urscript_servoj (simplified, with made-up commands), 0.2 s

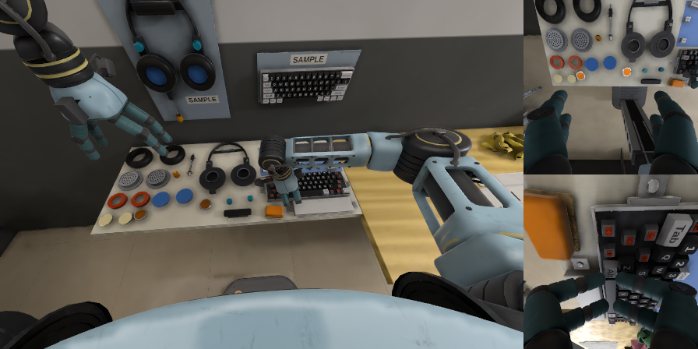R joints 79 28 -99 105 -107 100 -101, 406 -132 32, -1 -36 -93, 100 -1 0, 10, tips 18 -13 110, 19 13 109, -19 10 108, -19 -10 108. L joints 122 61 -95 114 -66 104 -35, 396 240 302, 0 0 -100, 0 -100 0, 112, tips 19 66 131, 19 -66 131, -19 -66 131, -19 66 131. Torso joints 719. Camera 126 -5 558, 57 -5 -82, -8 -100 0
right: servoj([1.3712, 0.4905, -1.7214, 1.8269, -1.8727, 1.7409, -1.7555])
right: rq_move(232)
right: set_thumb([0.018, -0.013, 0.110])
right: set_index([0.019, 0.013, 0.109])
right: set_middle([-0.019, 0.010, 0.108])
right: set_ring([-0.019, -0.010, 0.108])
left: servoj([2.1290, 1.0720, -1.6638, 1.9901, -1.1595, 1.8207, -0.6113])
left: rq_move(0)
left: set_thumb([0.019, 0.066, 0.131])
left: set_index([0.019, -0.066, 0.131])
left: set_middle([-0.019, -0.066, 0.131])
left: set_ring([-0.019, 0.066, 0.131])
set_torso([0.719])

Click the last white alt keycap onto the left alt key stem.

right: servoj([1.3794, 0.4964, -1.7153, 1.8365, -1.8643, 1.7492, -1.7548])
right: rq_move(233)
right: set_index([0.019, 0.012, 0.109])
right: set_middle([-0.019, 0.012, 0.109])
right: set_ring([-0.019, -0.012, 0.108])
